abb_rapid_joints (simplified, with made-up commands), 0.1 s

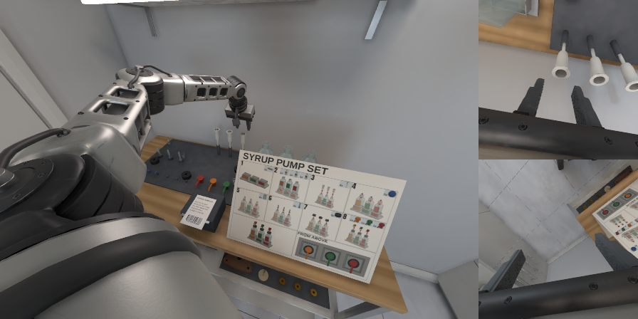R joints -18 131 40 103 -49 94 -144, 370 -283 432, 0 0 -100, 0 100 0, 110. L joints 99 60 -111 66 86 -58 33, 580 507 203, 39 17 -90, -40 92 0, 44. Torso joints 485. Base. Head 44 40. Camera 101 60 548, 55 54 -64, 70 -71 0
T_ROB_R: MoveAbsJ [-18.4,131.0,39.9,103.3,-49.0,93.9,-144.2], v10, fine, tool0;
T_ROB_R: g_MoveTo 110.0;
T_ROB_L: MoveAbsJ [99.4,60.1,-111.2,66.0,85.9,-57.9,32.9], v10, fine, tool0;
T_ROB_L: g_MoveTo 44.2;
Set_torso [485.0];
Set_base [0.0,0.0,0.0];
Set_head [44.4,39.6];

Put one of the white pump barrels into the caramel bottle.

T_ROB_R: MoveAbsJ [-18.4,131.0,39.9,103.3,-48.9,93.9,-144.2], v10, fine, tool0;
T_ROB_L: MoveAbsJ [98.6,59.8,-111.2,65.4,85.9,-57.3,32.8], v40, fine, tool0;
Set_base [0.1,0.0,0.0];
Set_head [44.3,39.5];
